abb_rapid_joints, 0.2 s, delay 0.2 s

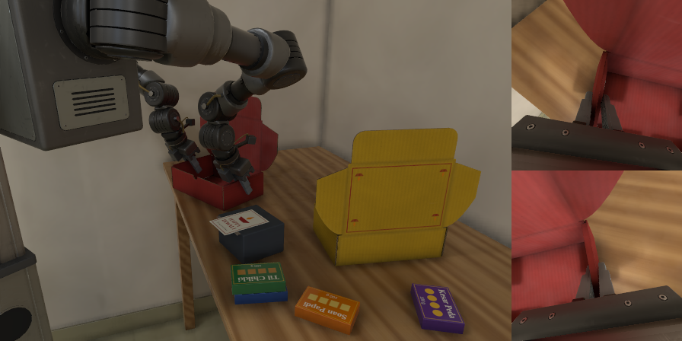R joints 81 3 -121 93 -63 -41 7, 540 -71 41, 50 -6 -86, -10 -99 1, 9. L joints 82 23 -122 101 -43 -41 -26, 562 168 49, 50 -4 -86, -10 -100 0, 17. Torso joints 792. Base. Camera -267 -739 475, 74 58 -34, 62 -79 0
T_ROB_R: MoveAbsJ [80.8,2.8,-121.3,92.7,-62.6,-40.5,7.0], vmax, fine, tool0;
T_ROB_R: g_MoveTo 9.0;
T_ROB_L: MoveAbsJ [82.4,23.4,-122.2,100.9,-43.3,-41.3,-26.2], vmax, fine, tool0;
T_ROB_L: g_MoveTo 17.2;
Set_torso [792.0];
Set_base [0.0,0.0,0.0];

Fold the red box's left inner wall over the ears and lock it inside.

T_ROB_R: MoveAbsJ [80.8,2.7,-121.2,92.4,-62.1,-40.2,6.6], vmax, fine, tool0;
T_ROB_R: g_MoveTo 0.4;
T_ROB_L: MoveAbsJ [81.4,23.8,-122.8,99.6,-41.2,-40.4,-28.3], vmax, fine, tool0;
T_ROB_L: g_MoveTo 5.4;
Set_torso [791.1];
